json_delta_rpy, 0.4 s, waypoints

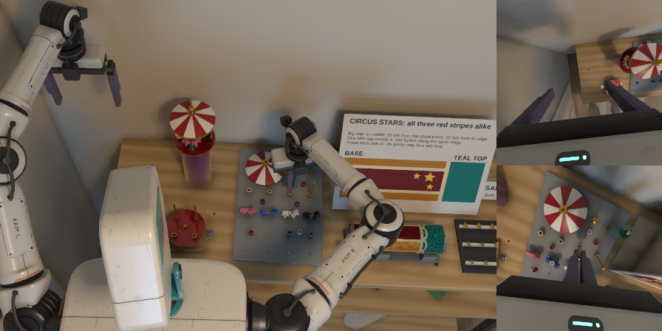R 525 -293 77, 0 0 -100, 22 -98 0, 5. L 559 215 398, 0 0 -100, 0 -100 0, 128. Base. Camera -253 -147 1483, 51 -1 -86, 2 -100 3

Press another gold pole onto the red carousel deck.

{"right": {"position": {"x": 0.0, "y": -0.3, "z": 6.5}, "rotation": {"roll": 0.1, "pitch": -0.1, "yaw": 0.0}, "grip": 0.00}, "base": {"forward": -0.2, "left": 0.1, "turn_left": 0.0}}
